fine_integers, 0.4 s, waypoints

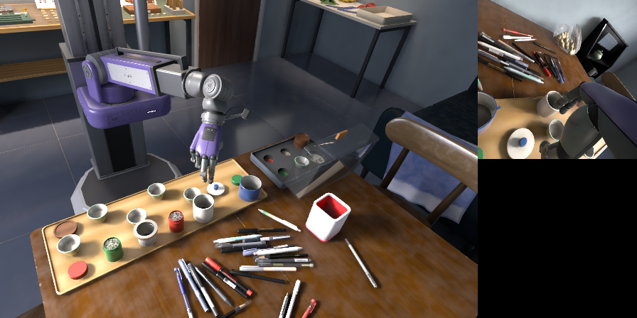R 683 101 108, 0 1 -100, 73 -69 0, 57, tips 15 11 122, 24 84 123, 6 83 123, -9 31 79, -18 32 70. Base. Camera 1216 -217 682, -61 47 -64, 54 84 10
68332,10134,10786,-28779,-12416,-119,5737,1490,1114,12205,2375,8386,12327,621,8316,12293,-856,3123,7851,-1821,3206,7021,0,0,0

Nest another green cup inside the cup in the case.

67799,4364,7248,-30043,-9229,7,5762,1492,1088,12206,2370,8350,12324,617,8298,12297,-875,3088,7733,-1801,3251,6984,-9,7,-4
